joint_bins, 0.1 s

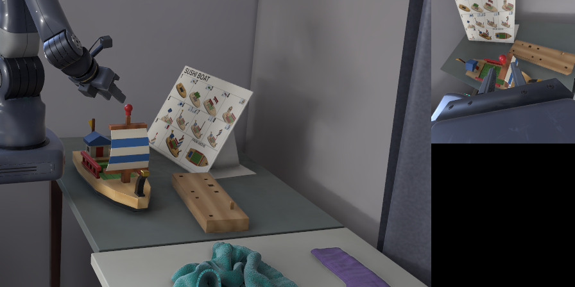R joints 70 5 134 -123 -70 -137, 282 -95 294, 69 42 -59, 53 -85 1, 35. Torso joints 577. Base. Camera -253 -1737 689, 43 86 -28, 90 -43 8

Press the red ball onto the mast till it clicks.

139 124 124 120 117 129 81 128 128 128 128
